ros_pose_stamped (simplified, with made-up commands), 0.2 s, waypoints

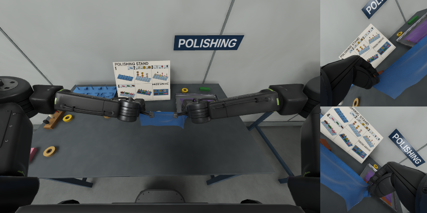R 491 -126 188, 18 -1 -98, 98 -3 18, 0, tips 13 28 104, 19 39 104, 4 38 106, -11 38 102, -23 40 92. L 495 95 187, 17 -1 -99, -98 3 -17, 0, tips 14 -34 103, 18 -45 105, 4 -44 105, -11 -39 102, -23 -41 92. Base. Head 0 48. Camera 133 2 628, 67 0 -74, 0 -100 0
right_pose: {position: {x: 0.4909, y: -0.1258, z: 0.1881}, orientation: {x: 0.715, y: 0.693, z: 0.062, w: 0.065}}
right_gripper: {position: 0.0000}
right_thumb: {thumb_x: 0.0132, thumb_y: 0.0284, thumb_z: 0.1040}
right_index: {index_x: 0.0187, index_y: 0.0391, index_z: 0.1043}
right_middle: {middle_x: 0.0042, middle_y: 0.0380, middle_z: 0.1056}
right_ring: {ring_x: -0.0107, ring_y: 0.0385, ring_z: 0.1023}
right_little: {little_x: -0.0233, little_y: 0.0396, little_z: 0.0921}
left_pose: {position: {x: 0.4951, y: 0.0947, z: 0.1873}, orientation: {x: -0.695, y: 0.714, z: -0.063, w: 0.059}}
left_gripper: {position: 0.0000}
left_thumb: {thumb_x: 0.0137, thumb_y: -0.0337, thumb_z: 0.1034}
left_index: {index_x: 0.0182, index_y: -0.0452, index_z: 0.1053}
left_middle: {middle_x: 0.0037, middle_y: -0.0443, middle_z: 0.1046}
left_ring: {ring_x: -0.0107, ring_y: -0.0392, ring_z: 0.1023}
left_little: {little_x: -0.0234, little_y: -0.0409, little_z: 0.0918}
base: {forward: 0.0000, left: 0.0000, turn_left: 0.000}
head: {pan: -0.001, tilt: 0.838}

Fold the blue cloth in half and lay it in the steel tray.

right_pose: {position: {x: 0.4916, y: -0.1275, z: 0.1871}, orientation: {x: 0.715, y: 0.693, z: 0.062, w: 0.065}}
right_thumb: {thumb_x: 0.0135, thumb_y: 0.0395, thumb_z: 0.1003}
right_index: {index_x: 0.0170, index_y: 0.0323, index_z: 0.1012}
right_middle: {middle_x: 0.0041, middle_y: 0.0352, middle_z: 0.1038}
right_ring: {ring_x: -0.0107, ring_y: 0.0384, ring_z: 0.1023}
left_pose: {position: {x: 0.4956, y: 0.0944, z: 0.1866}, orientation: {x: -0.695, y: 0.714, z: -0.062, w: 0.060}}
left_thumb: {thumb_x: 0.0138, thumb_y: -0.0415, thumb_z: 0.1003}
left_index: {index_x: 0.0173, index_y: -0.0380, index_z: 0.1024}
left_middle: {middle_x: 0.0036, middle_y: -0.0427, middle_z: 0.1038}
left_ring: {ring_x: -0.0106, ring_y: -0.0391, ring_z: 0.1023}
left_little: {little_x: -0.0233, little_y: -0.0409, little_z: 0.0918}
base: {forward: -0.0010, left: -0.0556, turn_left: 0.000}
